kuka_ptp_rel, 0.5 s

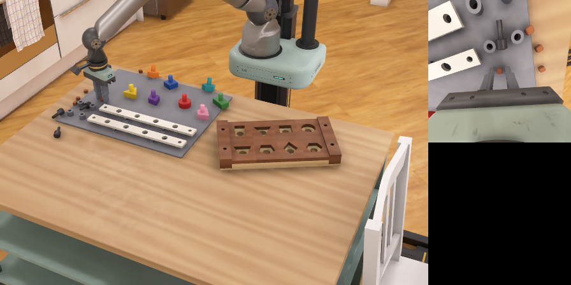R joints 35 50 -7 79 6 51 -31, 514 -400 25, 0 -1 -100, -23 -97 1, 25. Torso joints 480. Camera 1871 694 1098, -72 -35 -60, -43 90 -1

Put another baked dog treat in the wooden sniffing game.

PTP_REL {A1 0.01, A2 0.03, A3 0.01, A4 -0.04, A5 0.00, A6 0.09, A7 0.01}
GRIP(10.2)
